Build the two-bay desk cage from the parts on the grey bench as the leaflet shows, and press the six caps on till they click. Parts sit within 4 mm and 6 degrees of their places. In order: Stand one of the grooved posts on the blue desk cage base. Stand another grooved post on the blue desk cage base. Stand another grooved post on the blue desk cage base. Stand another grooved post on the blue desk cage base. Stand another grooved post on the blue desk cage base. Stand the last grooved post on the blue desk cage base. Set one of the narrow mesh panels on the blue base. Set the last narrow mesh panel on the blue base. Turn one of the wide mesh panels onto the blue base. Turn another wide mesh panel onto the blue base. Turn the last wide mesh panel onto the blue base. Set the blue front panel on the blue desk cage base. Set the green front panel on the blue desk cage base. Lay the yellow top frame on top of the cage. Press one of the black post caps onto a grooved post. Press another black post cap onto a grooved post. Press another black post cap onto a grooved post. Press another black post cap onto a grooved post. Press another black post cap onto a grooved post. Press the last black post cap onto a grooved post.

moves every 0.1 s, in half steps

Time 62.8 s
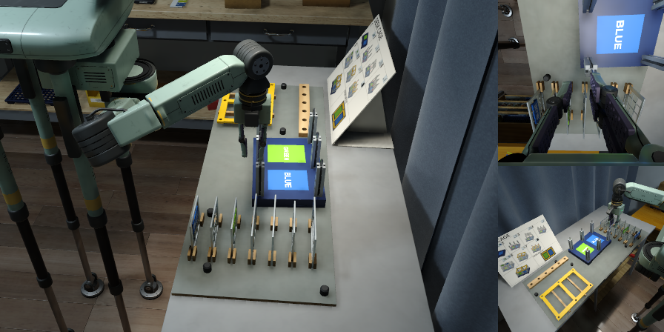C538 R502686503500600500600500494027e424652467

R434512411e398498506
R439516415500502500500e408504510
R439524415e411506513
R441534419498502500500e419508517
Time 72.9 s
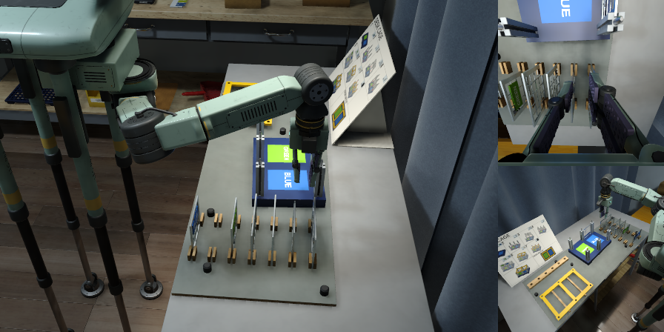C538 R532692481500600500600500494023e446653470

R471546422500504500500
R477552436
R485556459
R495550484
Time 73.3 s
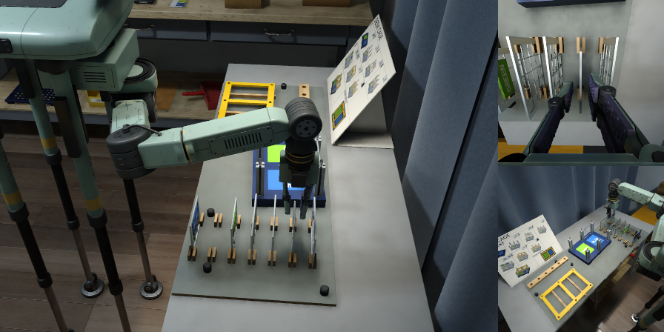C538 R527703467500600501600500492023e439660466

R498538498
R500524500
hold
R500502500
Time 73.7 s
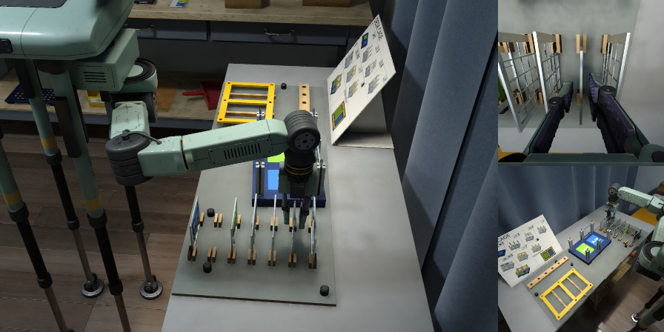C538 R527709467500600500600500492023e438663465

hold
hold
R500500500500500500477
R500502500
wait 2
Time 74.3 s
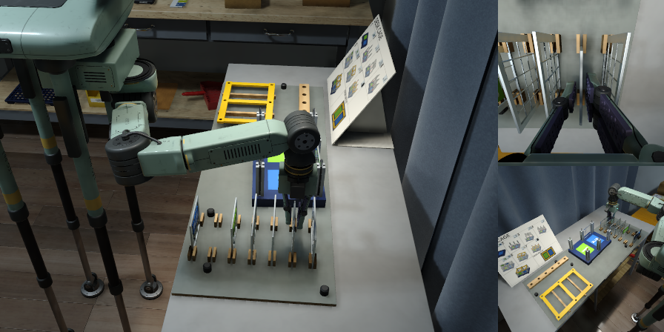C538 R527709467500600500600500492010e438663465

hold
hold
hold
hold
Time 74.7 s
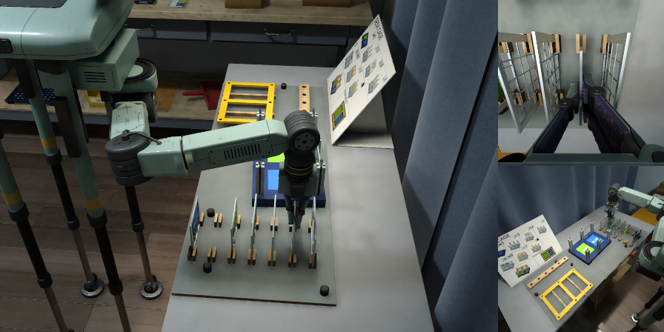C538 R527709467500600500600500492003e438663465

R500486500
R500472500
R498464500
R498468500
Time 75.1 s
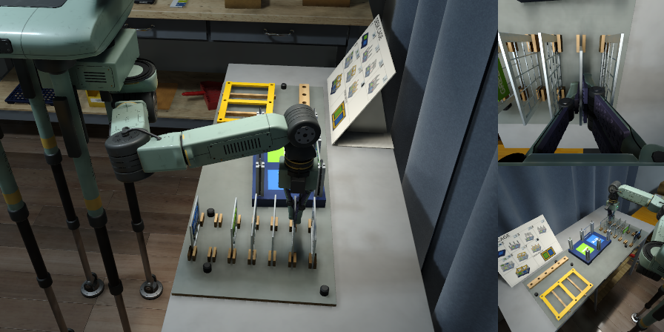C538 R527704467500600500600500492002e438661466

R500480500
hold
hold
hold
hold
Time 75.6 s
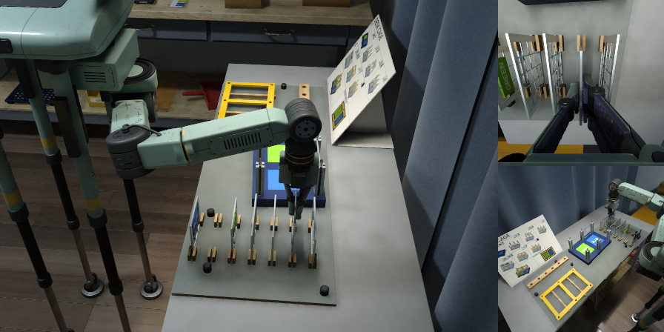C538 R527702467500600500600500492002e439659466

R500486500
R500466502
R503442510
R506424520
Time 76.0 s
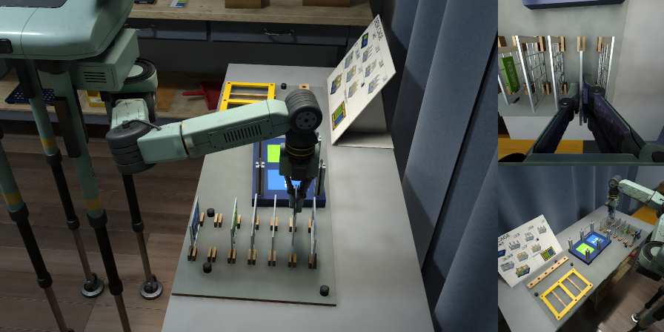C538 R527694468500600500600500492002e440656467

R509418537
R512420551502500500500
R516432569
R519446579502498500500
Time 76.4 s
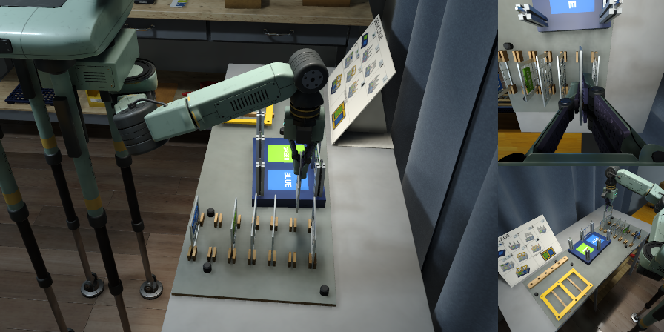C538 R530677479500600501600500492002e445647472

R521456589
R524468594502498500500
R524480596502498500500
R526484598502498500500
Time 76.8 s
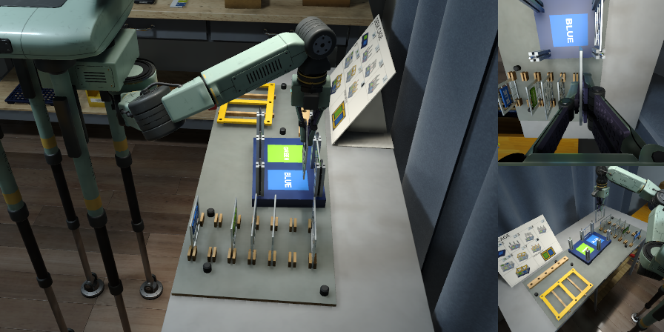C538 R535670499500600502600500494002e453642477

R524490600502498500500
R524494598502498500500
R524494596504498500500
R524494598
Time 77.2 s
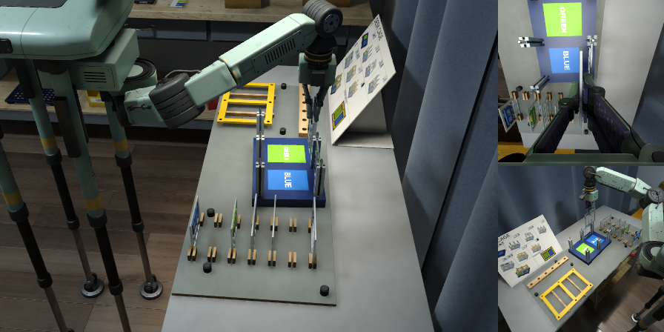C538 R540668521500600503600500495002e464639484

R524496596502498498500
R524496594502496498500e542484543
R521500581
R516502569e539506529
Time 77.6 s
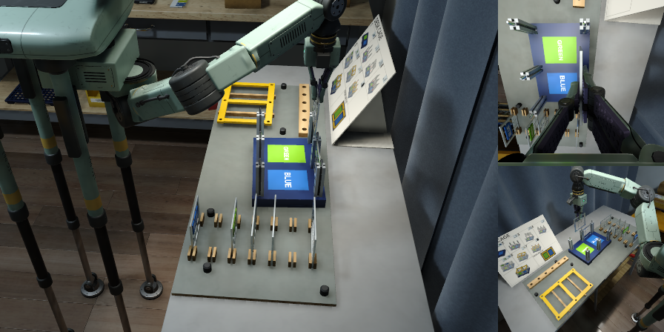C538 R545667541500600504600500497002e473636494

R512506547e535524515
R508510529502500500500e525522506
R503522514
R500532504
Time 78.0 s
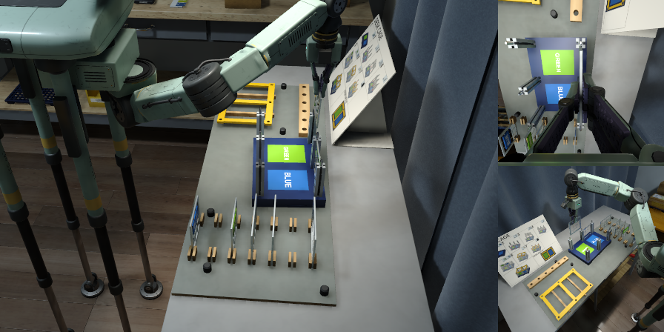C538 R547670549501600505600500497002e479640496

R500530498
R500520500
R500508500
R500502500
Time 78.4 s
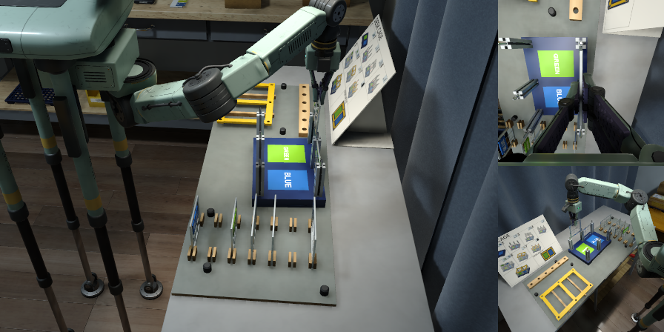C538 R547675549501600505600500497002e479642494

hold
hold
R500502500
R500506502500498498500
R500508502
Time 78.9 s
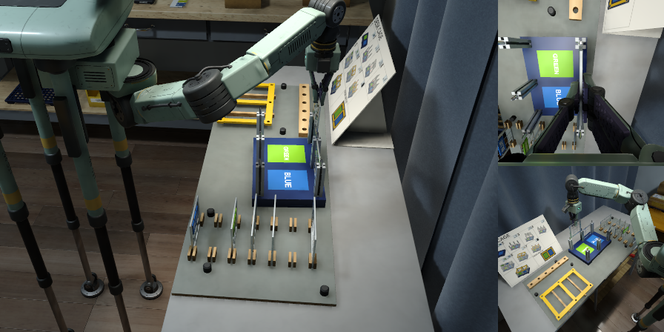C538 R547676549501600505600499498002e479642494

R500508498
R500508496
R500508496
R500510498
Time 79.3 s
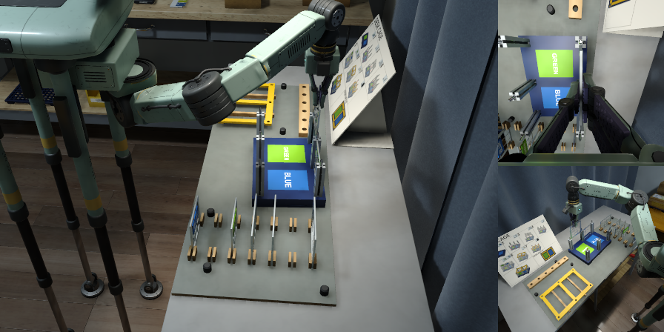C538 R547678549501600505600499498002e478643493

R500510498
R500508500
hold
R500500500
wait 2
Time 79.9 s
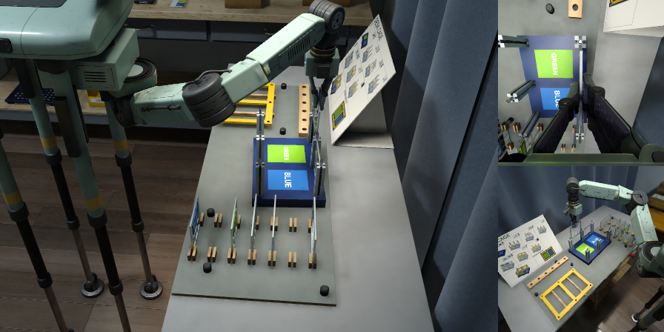C538 R547679549501600505600499498002e478644492

R500514500
R500532502498500500500
R500552504496500500500
R500562504496500500500
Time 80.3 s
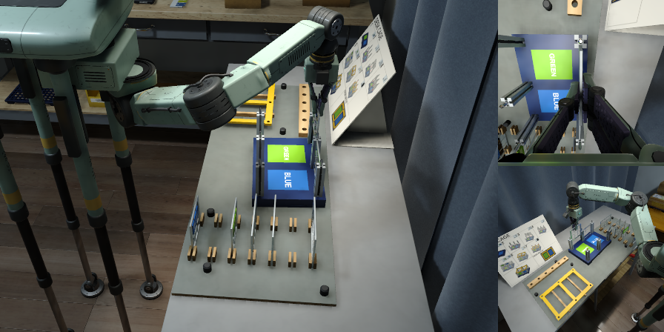C538 R547686549501600503600499498002e479646491

R498562504
R498554504498500500500
R500546502
R500534502498500502500
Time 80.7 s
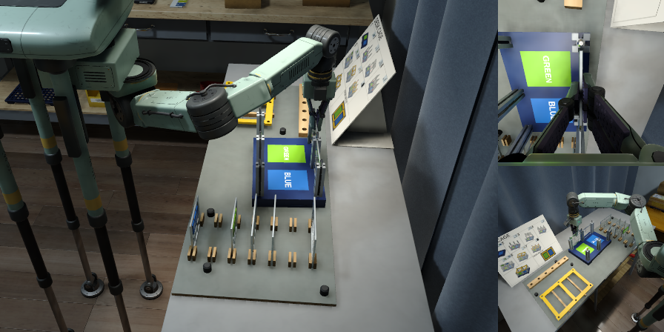C538 R547698550501600501600499498002e480651490

R500524500
R500514502498500500517
hold
hold
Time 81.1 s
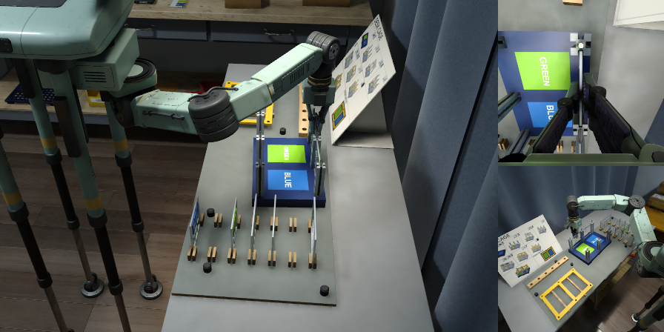C538 R547702550501600500600499498008e481652490

R500500500
hold
hold
hold
hold
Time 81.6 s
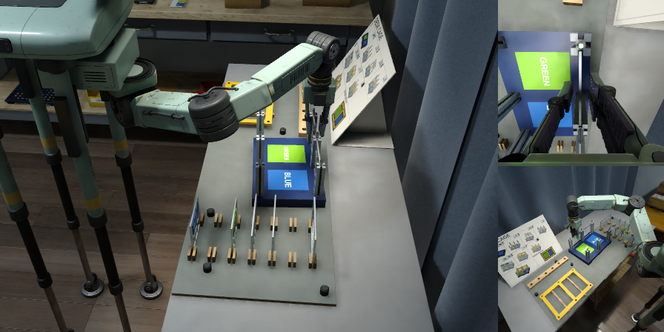C538 R547702550501600500600499498023e481652490

R500486498
R500468496
R497448486
R498434472
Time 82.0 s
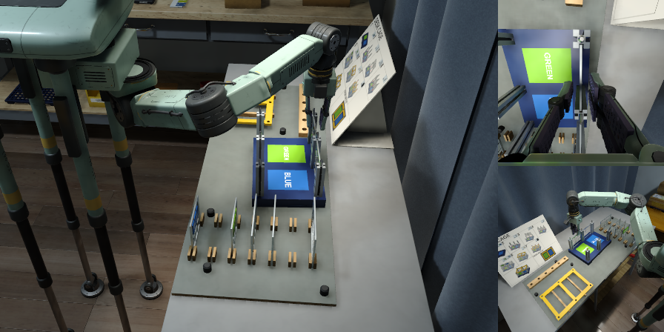C538 R547695549501600500600499498023e480650490

R496436450500502500500
R492448430500502502500
R491466414500502502500
R492482406
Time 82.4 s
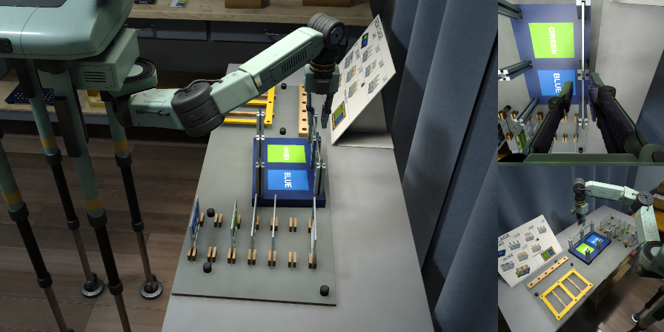C538 R545683531500600500600500496023e473646486

R492494400500502500500
R490504399
R489512397498502500500
R490516399498504500500
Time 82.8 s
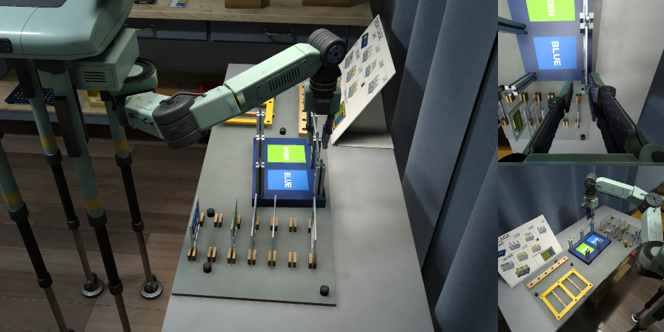C538 R544684512501600501600499495023e463649479

R490518403
R490520401500502502500
R492524400
R492526404498502500500
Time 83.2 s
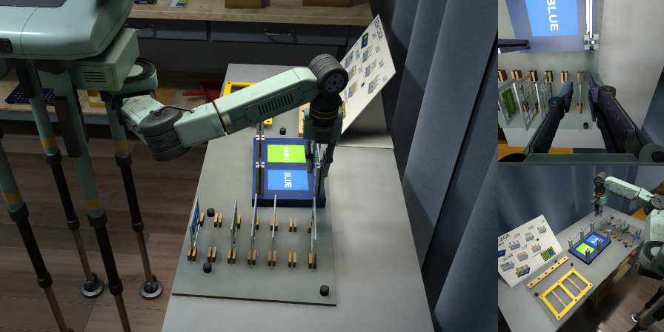C538 R541689487500600501600500493023e456653473

R490532406
R490540408498502500500
R494550424500502500500
R495558440
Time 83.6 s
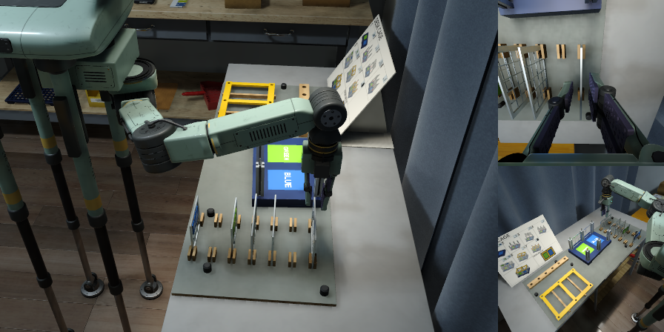C538 R539699469499600501600501492023e452659470

R497556466
R499550488
R500536498
R500520500
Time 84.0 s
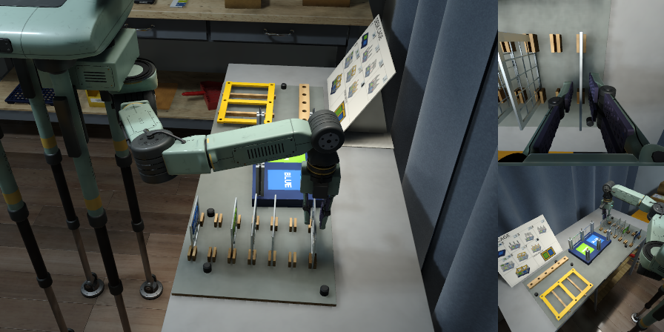C538 R539708466500600501600500492023e451664468

R498510500
hold
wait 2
R502500500500502500477
R502502500
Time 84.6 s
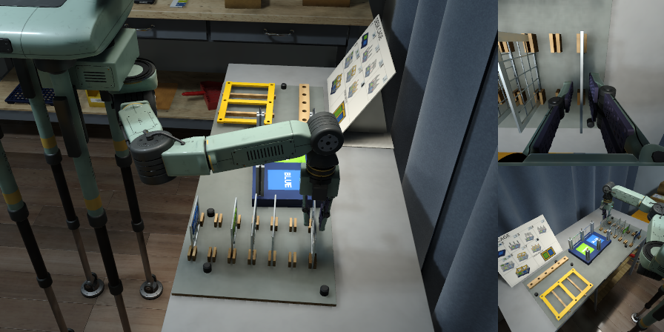C538 R539709466500600500600500491023e450665468

hold
hold
hold
hold
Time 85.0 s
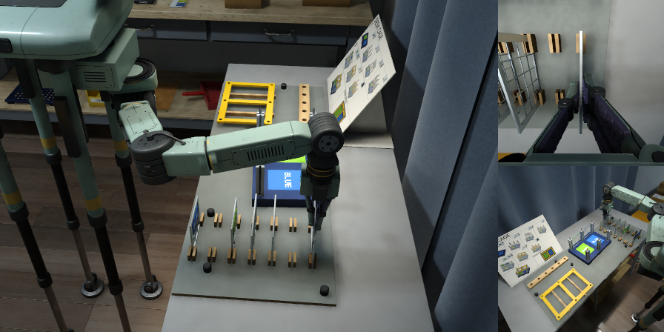C538 R539709466500600500600500491003e450665468

hold
hold
R498486500
R498472500
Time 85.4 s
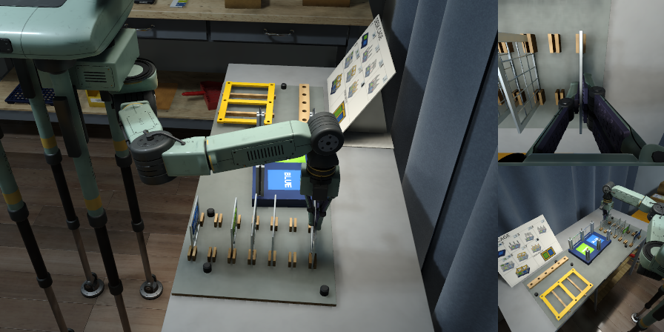C538 R539709466500600500600500491003e450664468

R498464500
R500468500
R500478500
hold
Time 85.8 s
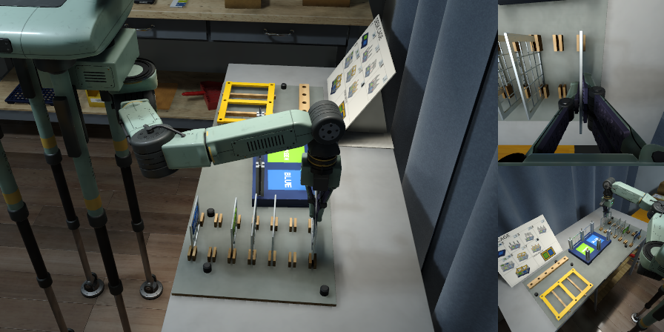C538 R539702466500600500600500491002e451661469

hold
hold
hold
R498484504500502500500
R497466508500508500500
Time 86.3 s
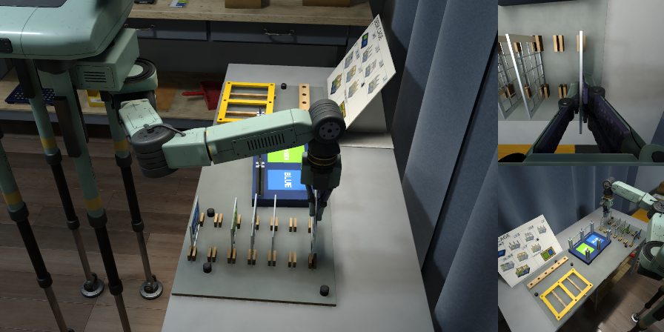C538 R539702466500600500600500491002e451660469

R494444523498524500500
R489430537498542500500
R486428547498550500500
R486434549500554500500
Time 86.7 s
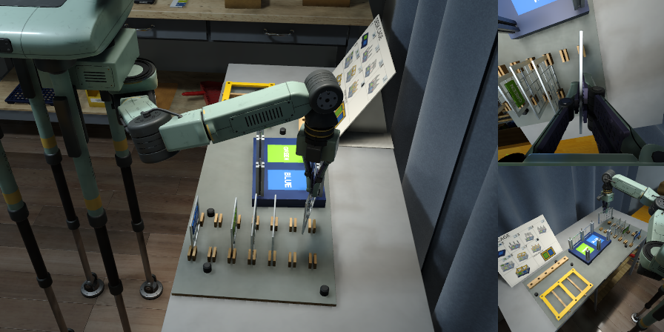C538 R537687474500600499593500463002e450652472

R486438551500556500500
R484440551500558500500
R484444551500558502500
R484446553500558502500
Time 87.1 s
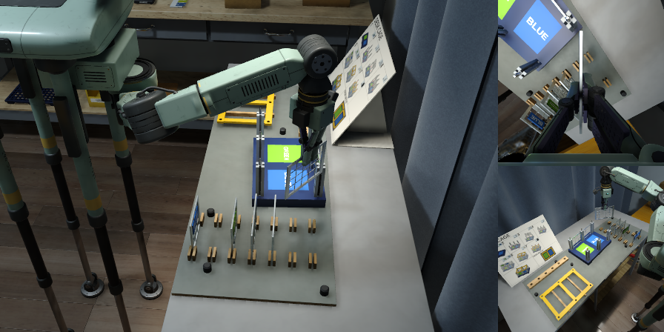C538 R533674485499600499569499428002e449642476

R484450553500558502500e498466520
R484458551500558500500e501478514
R484468551500558502500e501482512
R484482551500558502500e506494505
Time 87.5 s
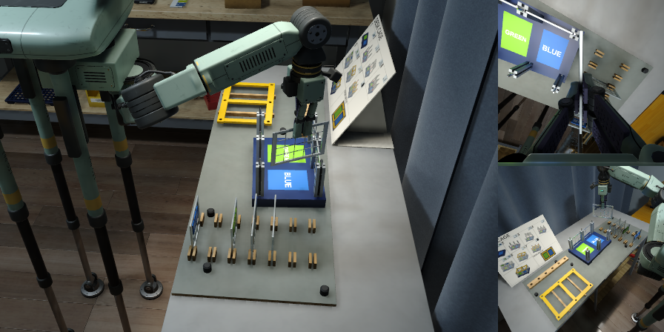C538 R530665495499600499537499407002e449636479

R488504547500552502500e504504500
R489528537500542502500e496504496
R494544523500526502500e493508493
R497550510500514500500
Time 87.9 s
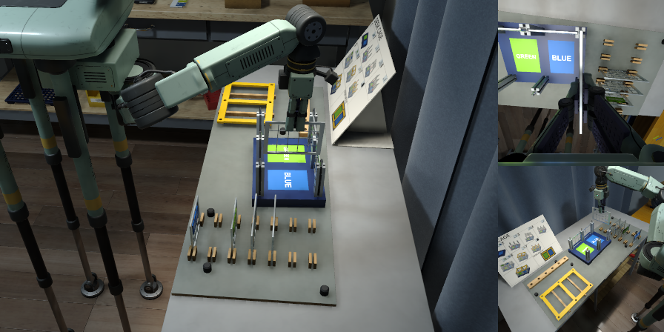C538 R528669505496600499501499400002e449637479

R498540504
R498522502
R500510500
hold
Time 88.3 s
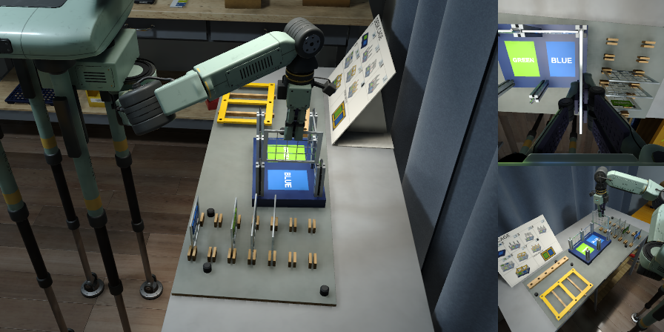C538 R527675505497600499498499400002e448639477

hold
hold
hold
R498502500500502500500
R498506500
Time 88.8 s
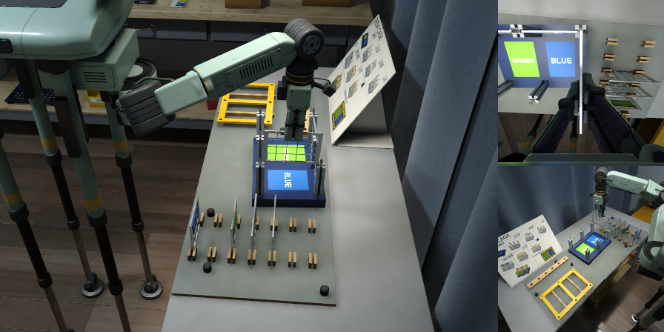C538 R527676505497600499497499400002e447639477

R500508500
R504508500
R504510500
R504510500
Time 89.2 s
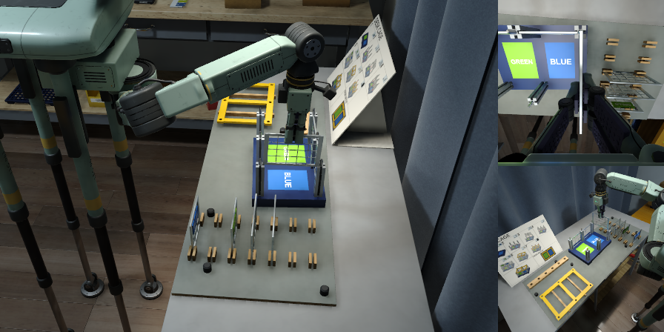C538 R528677505497600499497499400002e448640476

R502508500
R500508502
hold
R498502500
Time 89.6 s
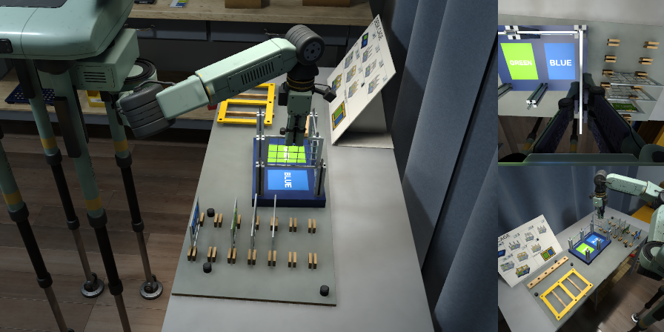C538 R528679505497600499497499400002e448641476

hold
hold
R500514500
R498532500500500498500
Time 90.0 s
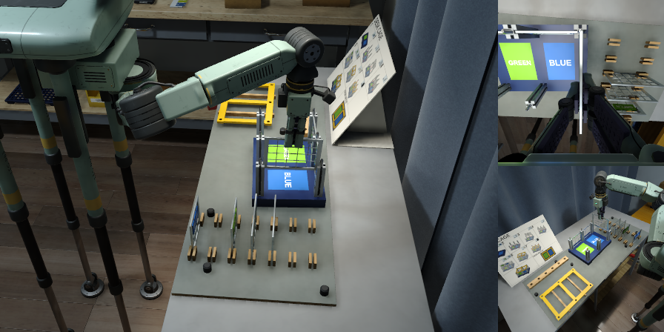C538 R528680505497600499497499400002e448641476

R498552500
R498562500502500496500
R498560500
R496556500502500496500
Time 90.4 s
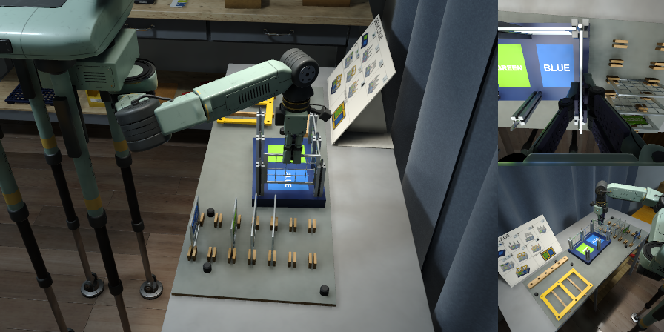C538 R527694505499600499497499400002e445647472

R496546500
R498534500
R500524500
R500514500500500500517
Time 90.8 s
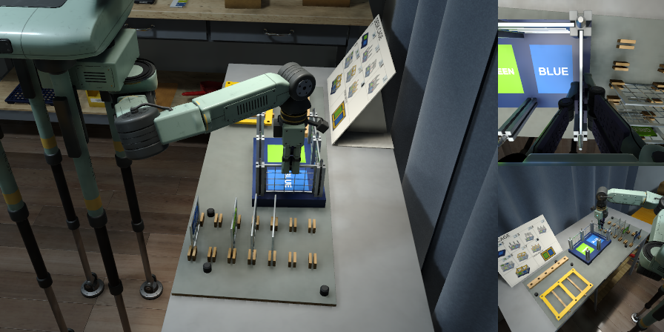C538 R527701505500600500497500400003e444650470

hold
hold
R500500500
hold
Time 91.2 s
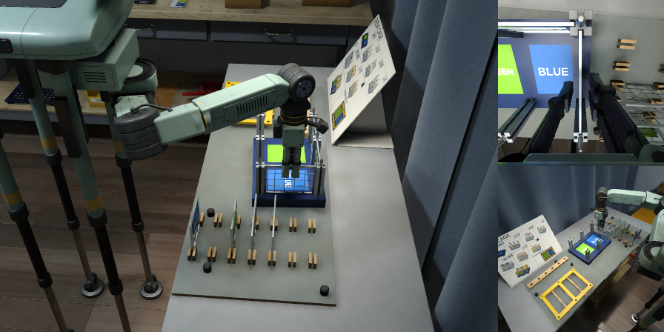C538 R527702505500600499497499400023e444651470

hold
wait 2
R500484500500498500500
R498466498500494500500
R495450486500482500500
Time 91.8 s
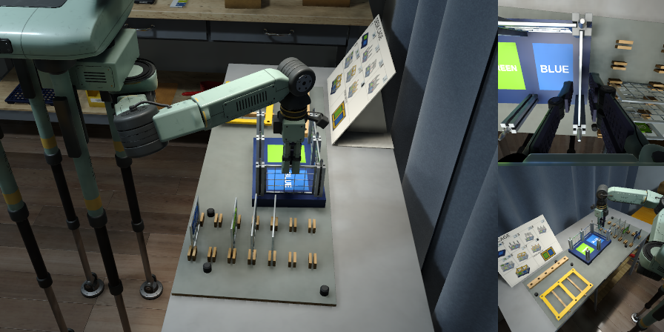C538 R527698505500600500500500400023e444649471

R492444471500470500500
R489456459500456500500
R486478453500446500500
R484498451500442500500
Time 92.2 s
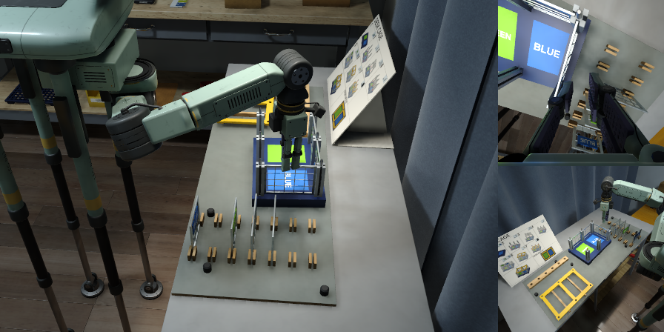C538 R524689497501600500531500405023e440650469

R484508451500442500500
R486514449500442500500e477516490
R486518451500442500500e473502494
R484520451498442500500
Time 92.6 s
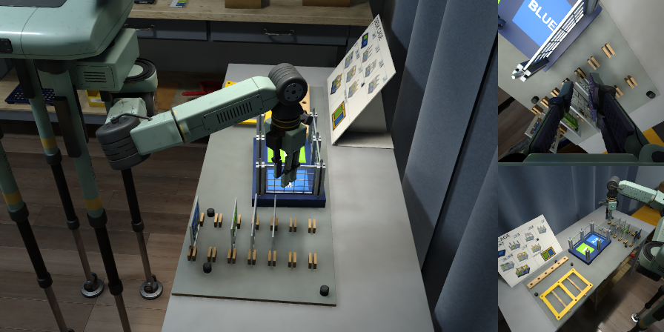C538 R520692485501600501573500431023e435654467

R484522451498442500500e475510494
R486524451500442500500e474504496
R484526449500442500500e477512494
R484532453500444500500e481522492
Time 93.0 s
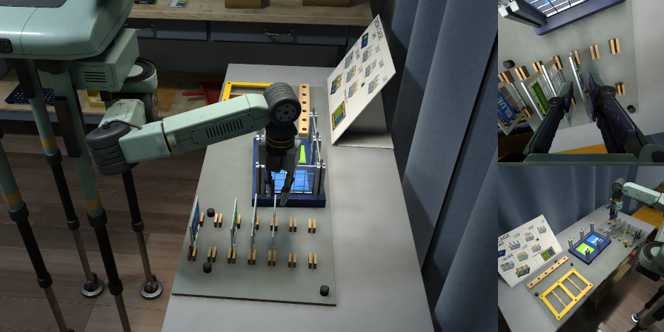C538 R517697475501600501593500464023e430657465

R486538455498448500500e480504498
R492542471498464500500e484500499
R495540486500484500500
R500532496500494500500
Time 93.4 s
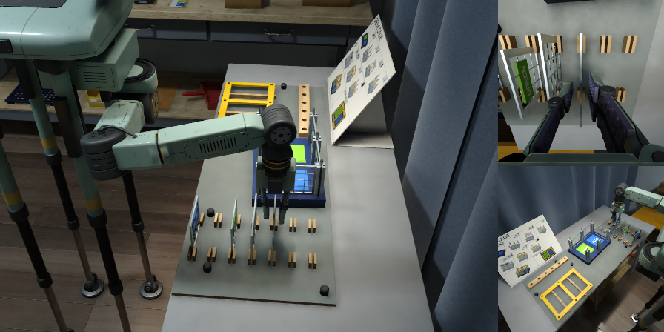C538 R515707468500600501600500491023e426659465

R500522500
R500510500
hold
R500500500
hold
R500500500500500500477
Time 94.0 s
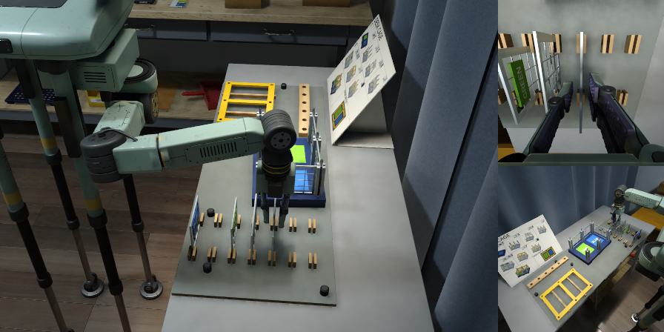C538 R515709468500600500600500492023e426661464

R500502500
hold
hold
hold
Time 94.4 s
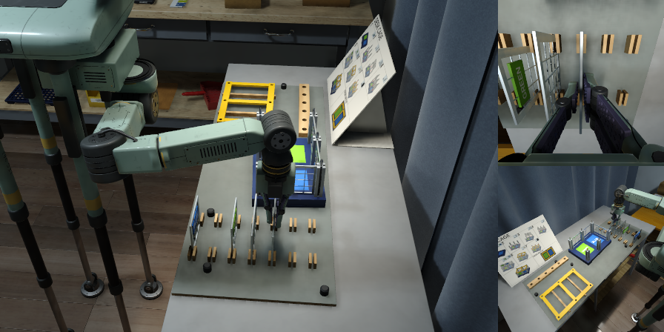C538 R515709468500600501600500492004e426661464

hold
hold
hold
R500486500
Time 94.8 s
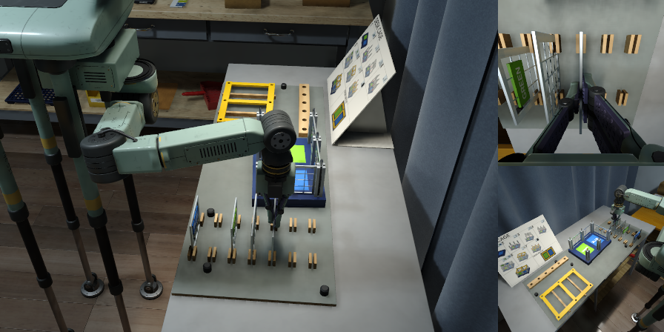C538 R515709468500600500600500492003e426661464

R500472500
R500466500
R500468500
R498480500
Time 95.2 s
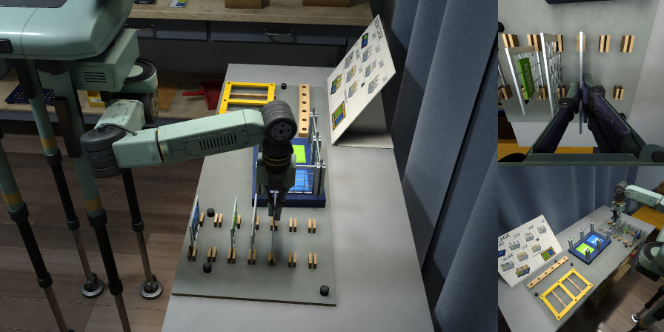C538 R515703468500600501600500492002e426658465

hold
hold
hold
hold
R502484502
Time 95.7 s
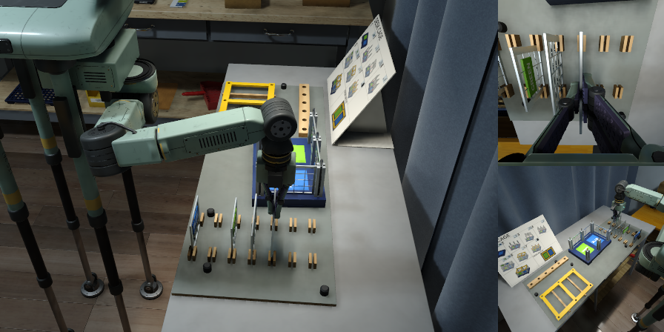C538 R515702468500600501600500492002e426658465

R502466504500502500500
R501442508500506500500
R501426516500510500500
R507414532498520500500
